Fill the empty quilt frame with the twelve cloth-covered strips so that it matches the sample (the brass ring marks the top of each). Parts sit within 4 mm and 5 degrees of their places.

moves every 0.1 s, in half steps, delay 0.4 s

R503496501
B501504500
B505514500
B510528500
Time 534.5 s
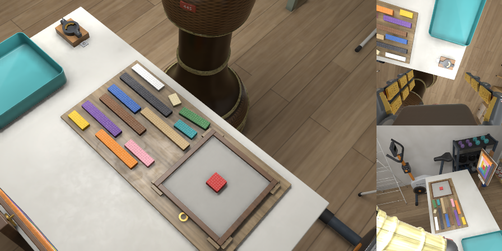C559 R413701500501600500410500543132e478556531

B514541501
B517550501
B519556501
B520559501
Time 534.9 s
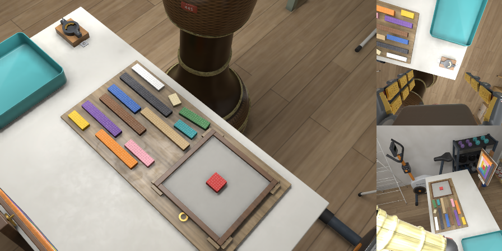C559 R415702499501600500410501543132e480556530

B519557501
B517550501
B514540500
B510528500
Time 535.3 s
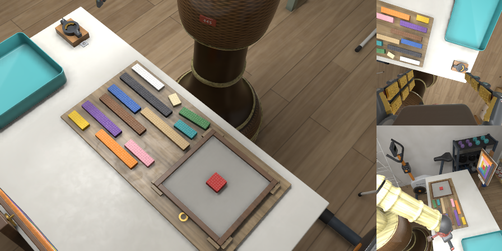C559 R435701479501600501410500543132e500556510

B505514500
hold
hold
hold
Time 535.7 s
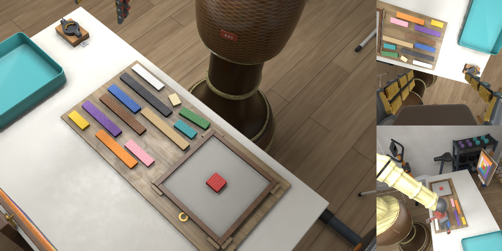C559 R449701466500600501410500543132e512556498

hold
hold
hold
hold
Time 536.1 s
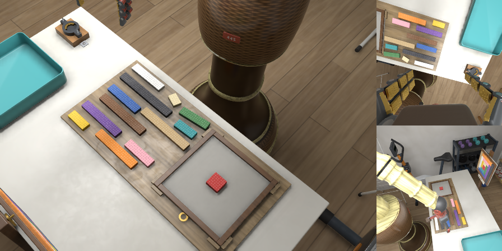C559 R448701466501600500410501543132e513556497

hold
hold
hold
R512498497500498500460
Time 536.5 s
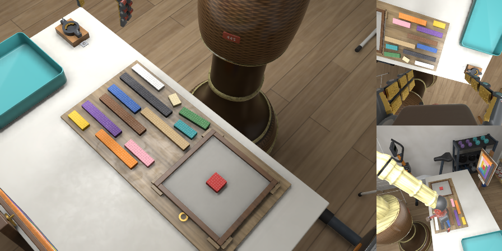C559 R449701465501600500410500543132e513556497

R522500490500494500460
R539504480500486500460
R556512473500480500500
R572526466498474501460
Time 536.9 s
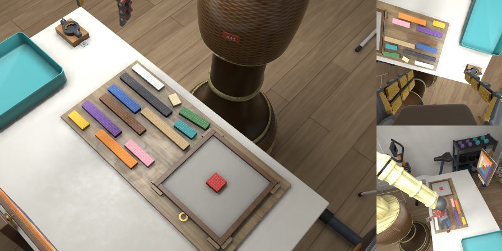C559 R448701466501600500410501543132e513556497

R583540459498468501460
R586554458498466501460
R586562458500464500460
R584566457500464500460
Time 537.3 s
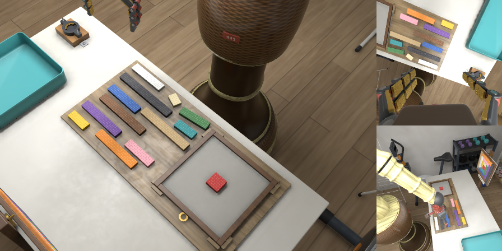C559 R459705460501600501405500530115e517555494

R581570460497464499460
R579574461497464499460
R577574462497464499500
R572578464497464499500
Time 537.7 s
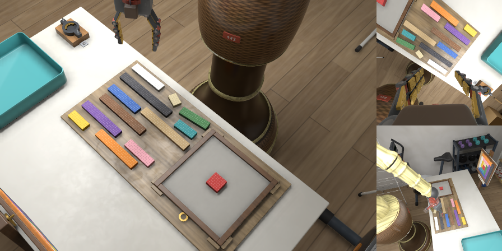C559 R477718451500600501400500505078e519559485

R563580470497466499500
R547580477498468501500
R531574486498472501500
R517562495497480499500
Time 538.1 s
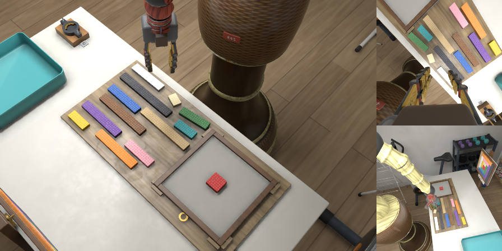C559 R491732443500600501402500482047e519565476

R508548499497486499500
R501532502498492501500
R501520502
hold
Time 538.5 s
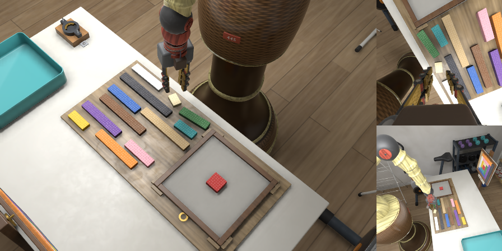C559 R500750439500600501409500460038e517580461

hold
hold
hold
hold
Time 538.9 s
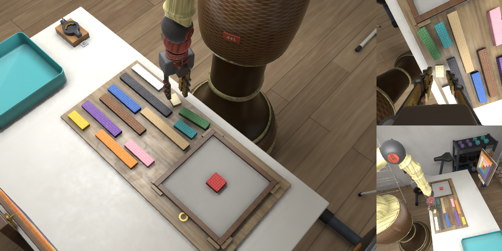C559 R500756439500600500410500456038e515584459

R499496503
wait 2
R502496504
hold
R501496502
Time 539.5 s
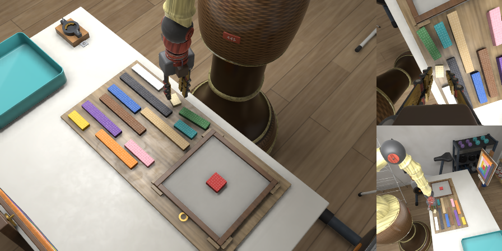C559 R500755439500600500410500456038e515584459

hold
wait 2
R499502503
R498508505
R496520506
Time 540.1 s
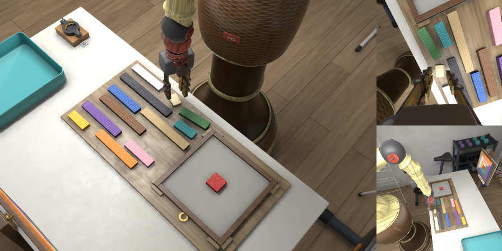C559 R500755439500600500410500456038e515584459

R498530505
R500532504
R501528502
R501518502
R503510501
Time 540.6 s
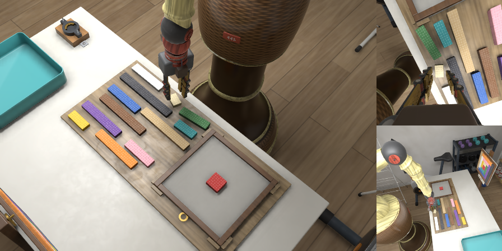C559 R499758439500600500410500457038e513588457

hold
hold
hold
R501498502500500500485
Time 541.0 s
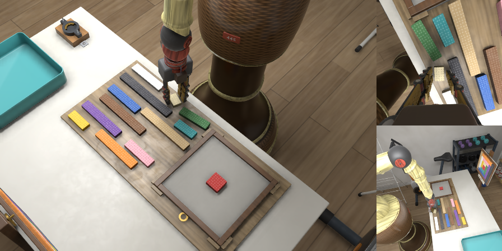C559 R499764439500600500410500456038e512592456

hold
hold
hold
hold
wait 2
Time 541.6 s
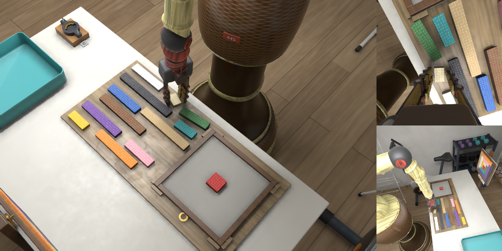C559 R499765439500600500410500456038e512592455

hold
hold
R499496503500500500492
hold
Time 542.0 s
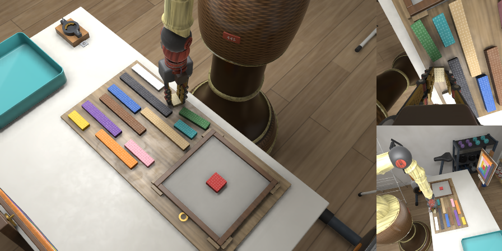C559 R499765439500600500410500456029e512592455

hold
hold
hold
hold
hold
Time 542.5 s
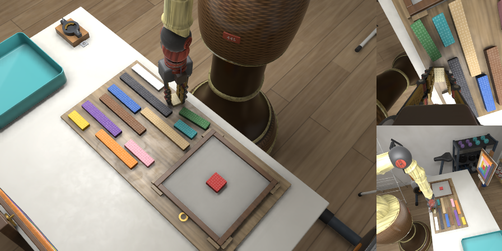C559 R499764439500600500410500456029e512592455

R501488502
R502476499
R504458494500498500500
R507446486500496500500
R515448454499494498500
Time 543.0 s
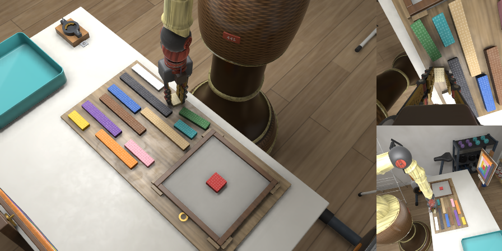C559 R499764439500600500410500456029e512592456

R523460424499490498500
R531472401502488499500
R532480394500486500500
R533486391499486498500
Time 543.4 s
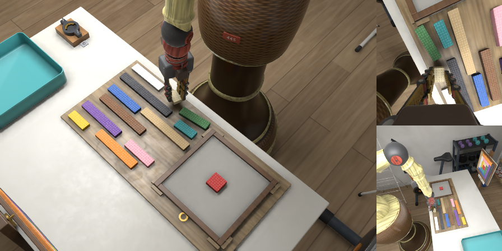C559 R500756437499600500411499455029e517584457

R532490394497488499500
R533494396497488499500
R533496396497486499500
R532498394499486498500
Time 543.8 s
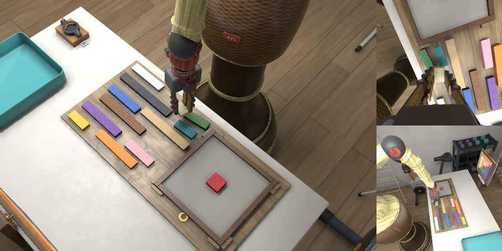C559 R506751416499600501415500447029e526584449

R530500395499488498500
R529504398497488499500
R527508403497488499500
R525510413497488499500
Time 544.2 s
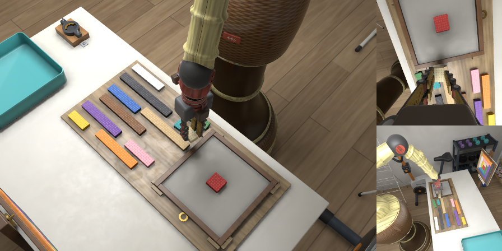C559 R513750393500600501421500439029e532590439

R522514427497490499500
R517514444496492502500
R512514458498494501500
R508510473497496499500
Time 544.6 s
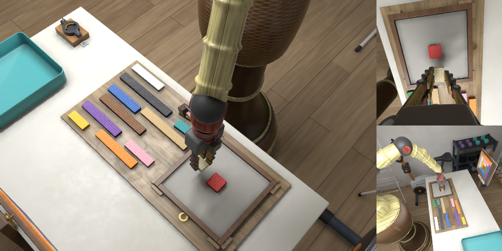C559 R519752371500600501426501432029e537599430

R504506485
hold
hold
hold
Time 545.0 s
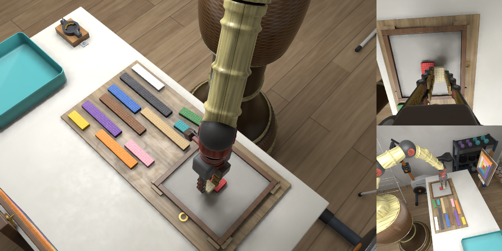C559 R523756360500600501430501428029e539606425

hold
hold
hold
hold
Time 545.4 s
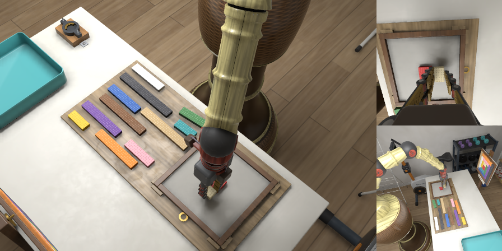C559 R523757358500600500431500428029e539606425

R499502507
R496510511500498500500
R498514510
R498512505
R502508504
R503504507
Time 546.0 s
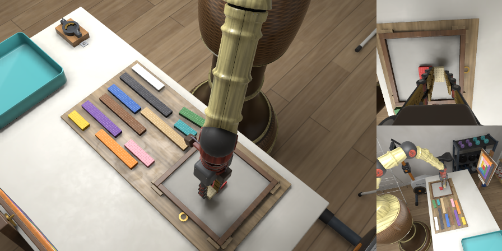C559 R523758359500600500431500428029e539607425

R506500508
hold
R502498505
R500500504500500500510
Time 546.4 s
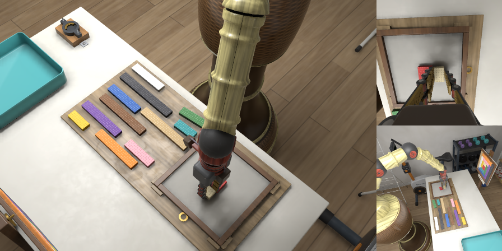C559 R523761359500600500431500428029e539609424

hold
hold
hold
hold
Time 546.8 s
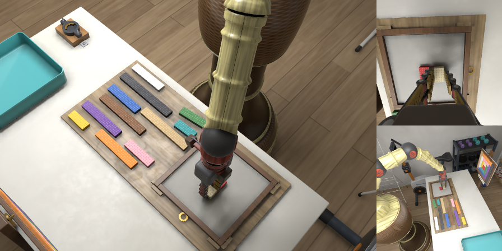C559 R524761360500600500431500427029e539609424

hold
hold
hold
R499488503
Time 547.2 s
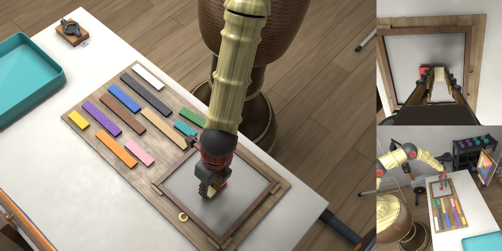C559 R524761360500600500431500427037e539609424

R497476503
R481464513
R462460523
R436466539
R415476551
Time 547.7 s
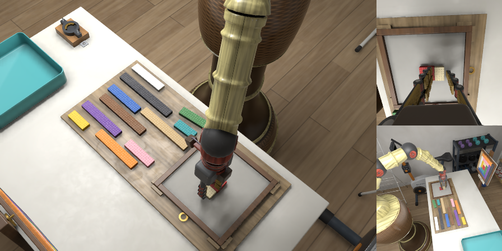C559 R524760360500600500431500427039e539607425

R403484558
R400488560
R400490561
R400492561501502502500
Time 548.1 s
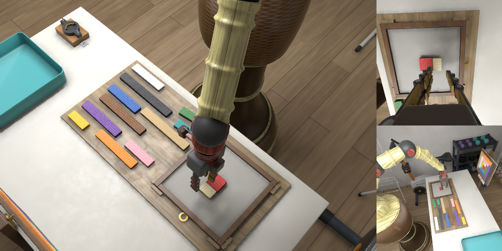C559 R517754364500600500431500427039e535602429

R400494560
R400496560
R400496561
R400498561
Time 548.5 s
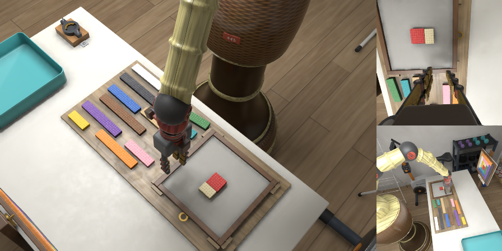C559 R493752378501600500431500428039e520598437

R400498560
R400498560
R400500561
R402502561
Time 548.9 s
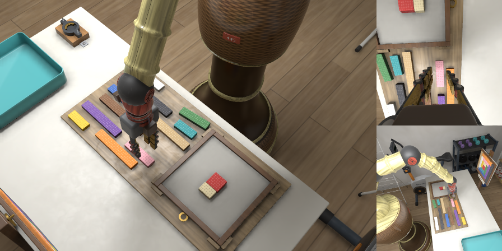C559 R472752390501600500431500428039e507599445

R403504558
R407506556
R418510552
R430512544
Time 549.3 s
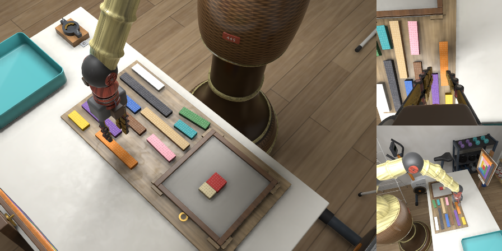C559 R451752403501600500431500428039e495601453

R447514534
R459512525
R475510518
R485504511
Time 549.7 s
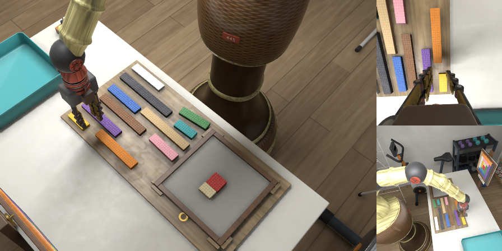C559 R432755414501600500431501428039e485607459

hold
hold
R502496499
hold
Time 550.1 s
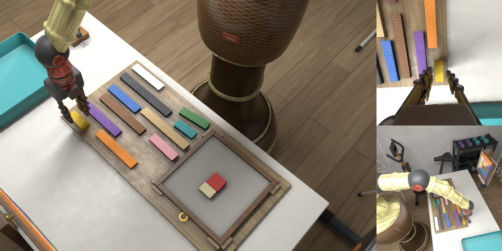C559 R424758419501600500430501428039e481611462

hold
hold
hold
hold
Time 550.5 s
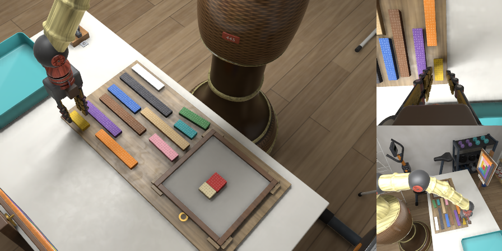C559 R423758419500600500430500428039e481611462

hold
hold
R504494500
hold
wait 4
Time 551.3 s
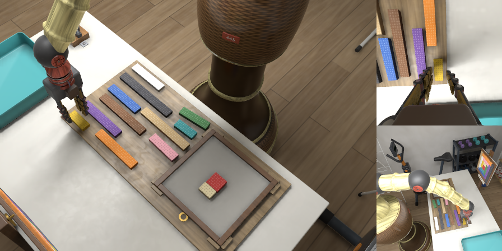C559 R423758419500600500430500428039e481611462

hold
R507502501
R510508502
R510518502
R504522500
R503520501
R503512501
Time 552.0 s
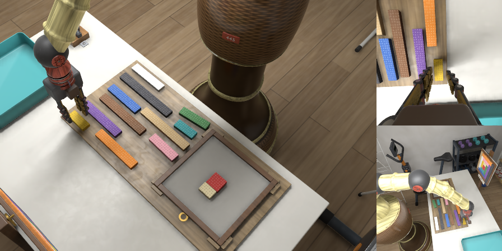C559 R424759419500600500430500428039e481611461

R503504503
hold
hold
R503496501500500500484
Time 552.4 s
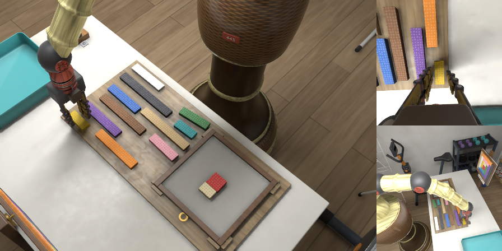C559 R424763419500600500430500428039e481614461

hold
hold
hold
hold
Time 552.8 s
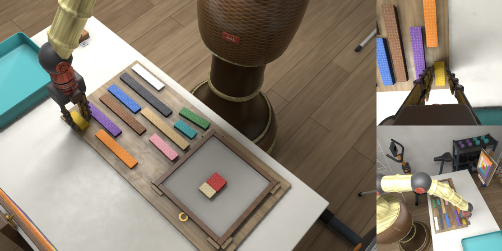C559 R425764419500600500430500428039e481615461

hold
hold
hold
R503496501501500502492
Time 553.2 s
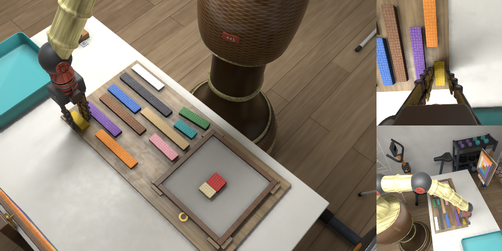C559 R424764419500600500430500428029e480615460

hold
hold
R503488501
R503476501
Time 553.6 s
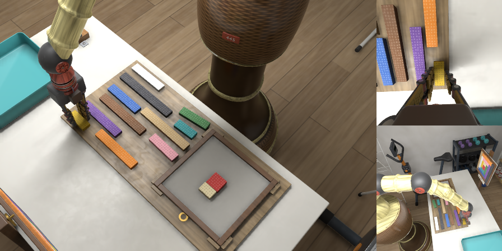C559 R425764419500600500431500428029e481615460

R508458499500502500500
R517448495499508498500
R542448477500518500500
R571460462500528500500
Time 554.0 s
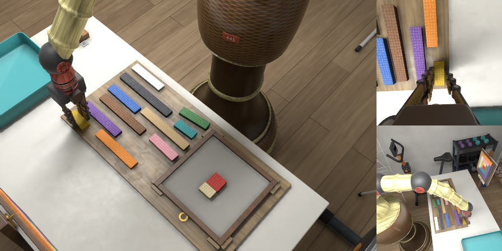C559 R425763419500600500430500428029e481615460

R592472451500536500500
R595480447499538498500
R597486448499538498500
R596490449499538498500
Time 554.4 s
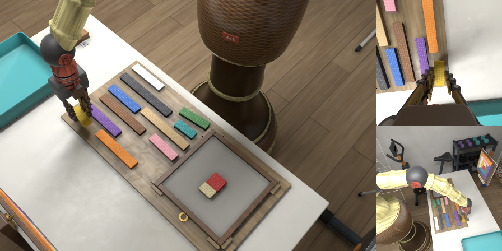C559 R433753415499600500422500437029e487604459

R597490448499538498500
R597492448499538498500
R600494449499538498500
R597494448499536498500
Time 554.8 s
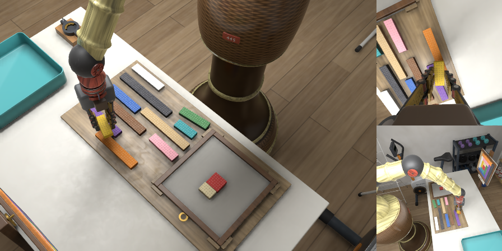C559 R452751403499600500408499461029e498599452

R597494446499536498500
R597498448499538498500
R596498449499538498500
R596498449499538498500
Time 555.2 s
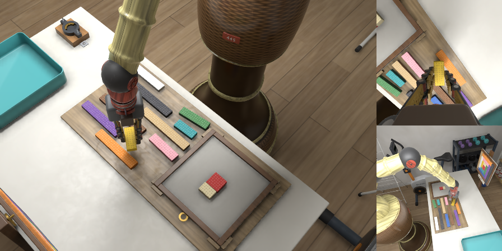C559 R470750394499600500401499485029e507597447

R595498447497538499500
R595498447497538499500
R596500449499538498500
R594502450499538498500
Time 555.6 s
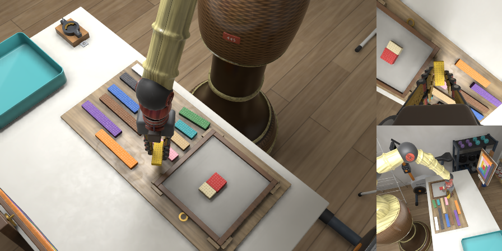C559 R493750381500600501401499516029e521596438

R590506452499536498500
R586506453499534498500
R579510461499532498500
R566510466497528499500
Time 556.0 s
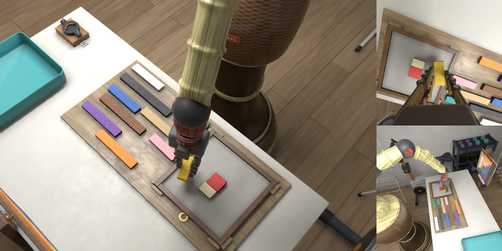C559 R513751370499600501409499542029e534598432

R550512476497522499500
R537512479497516499500
R525510487499510498500
R515506494499506498500
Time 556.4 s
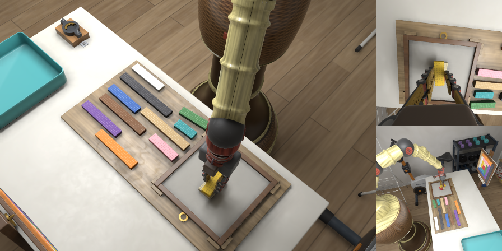C559 R530754360499600501422499562029e543603426

hold
hold
hold
hold
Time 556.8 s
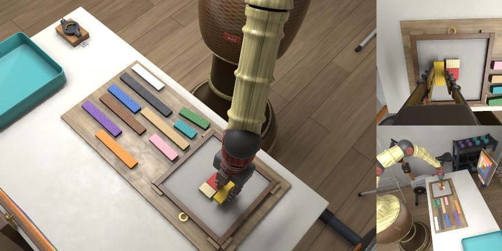C559 R536756357500600500427500569029e547606424

hold
hold
hold
R497496503
hold
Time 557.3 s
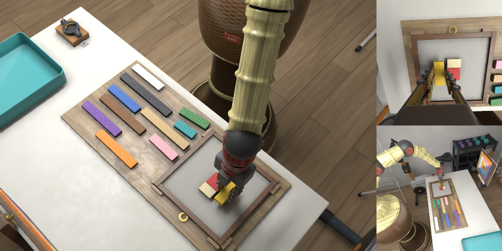C559 R536756357500600500427500569029e547606424

R497496503
R497496503500502500500
hold
hold
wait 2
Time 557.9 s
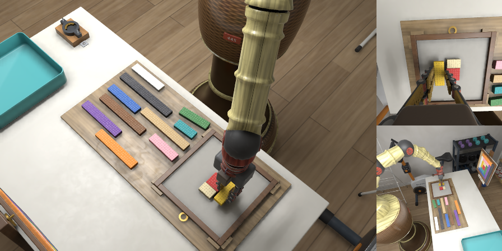C559 R535756357500600500427500569029e547606424

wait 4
R499504503
R496512502
R496516502
R496514502
R497508503
R495504509
